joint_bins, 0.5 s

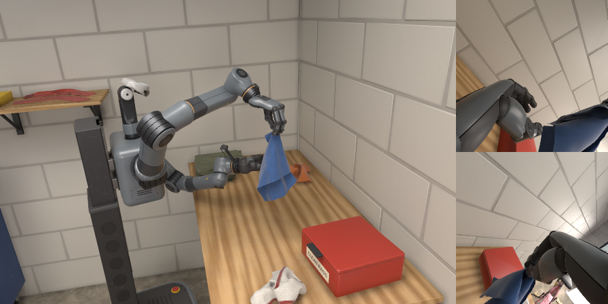R joints 7 137 19 111 92 -91 88, 492 -414 455, 12 -21 -97, 49 -84 25, 0, tips 14 40 124, 24 50 125, 6 53 126, -13 48 121. L joints 32 -6 -52 92 -32 -24 146, 506 -291 276, 7 -98 18, -100 -7 0, 31, tips 17 -23 123, 26 -70 124, 6 -70 124, -15 -71 121. Torso joints 567. Base. Camera -80 -1425 844, 33 87 -37, 92 -38 -6

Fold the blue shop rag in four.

129 128 128 128 128 128 128 0 128 128 128 128 128 128 128 128 128 128 128 128 173 142 113 111 147 122 155 42 128 126 128 128 128 128 128 128 128 128 128 128 128 128 128 128
